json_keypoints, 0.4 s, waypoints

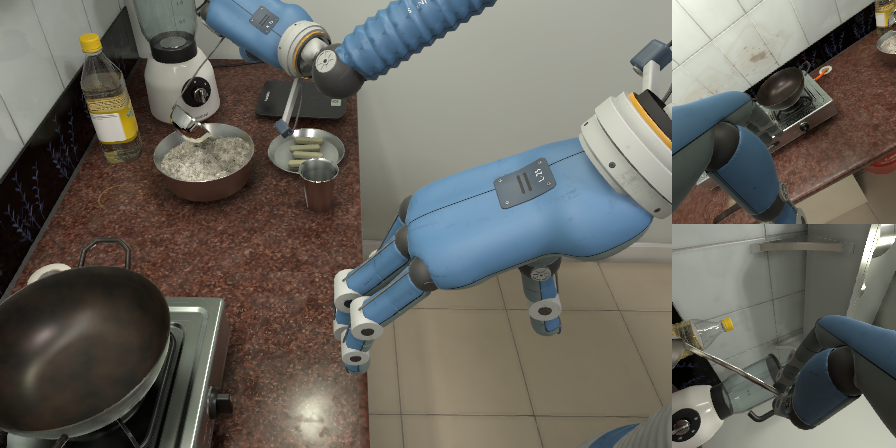R 1035 -563 303, 31 -84 -43, 72 -9 69, 0, tips 27 60 197, 38 83 199, 7 84 198, -22 85 192. L 716 104 312, 0 0 -100, -100 0 0, 154, tips 27 17 196, 37 -167 198, 7 -168 200, -22 -169 194. Camera 829 437 749, 0 -73 -69, -100 -1 1
{"right": {"points": [996.8, -462.0, 355.1, 1027.3, -562.5, 296.1, 1041.7, -564.2, 309.9], "thumb": [26.6, 59.8, 196.8], "index": [37.8, 82.9, 199.5], "middle": [6.9, 83.9, 198.1], "ring": [-22.2, 84.9, 192.3]}, "left": {"points": [716.3, 104.3, 432.4, 629.1, 104.5, 312.8, 802.7, 104.5, 312.1], "thumb": [26.5, 17.3, 196.4], "index": [37.1, -167.1, 198.5], "middle": [7.1, -167.7, 199.5], "ring": [-22.0, -168.6, 193.7]}}

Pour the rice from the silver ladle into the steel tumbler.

{"right": {"points": [982.8, -503.6, 324.2, 1033.4, -580.1, 246.2, 1046.2, -584.1, 261.0], "thumb": [28.5, 81.0, 189.2], "index": [36.6, 69.4, 193.8], "middle": [7.3, 78.0, 195.4], "ring": [-21.9, 83.2, 191.6]}, "left": {"points": [716.1, 104.7, 432.5, 629.1, 104.7, 312.6, 802.7, 104.8, 312.4]}}
